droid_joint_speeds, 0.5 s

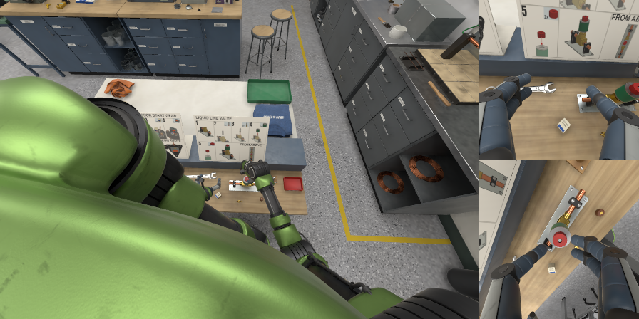R joints -47 5 88 13 -54 159, 395 148 961, 1 0 -100, -44 -90 0, 36, tips 0 -27 145, 12 26 146, -12 26 146. L joints 92 -40 110 55 -104 -6, 273 318 982, 76 30 -58, 37 -93 0, 85, tips 0 52 146, 12 -50 147, -12 -50 147. Torso joints 832. Base. Head 29 63. Camera 88 31 1818, 40 22 -89, 48 -88 0

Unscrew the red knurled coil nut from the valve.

[-0.01, 0.00, -0.01, -0.02, 0.01, 0.02, 0.71, 0.000, 0.000, 0.000, 0.000, 0.000, 0.000, 0.000, 0.000, 0.000, 0.00, 0.00, 0.00, 0.00, 0.00, 0.00, 0.33, 0.000, 0.000, 0.000, 0.000, 0.000, 0.000, 0.000, 0.000, 0.000, 0.000, 0.000, 0.000, 0.000, 0.00, 0.00]
